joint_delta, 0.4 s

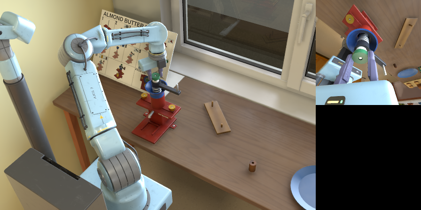R joints -66 52 -77 100 28 87 70, 530 180 261, 0 0 -100, 87 -49 0, 35. Torso joints 498. Camera -475 -620 1295, 56 46 -68, 58 -81 -7

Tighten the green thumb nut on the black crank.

R469610355536540648891490
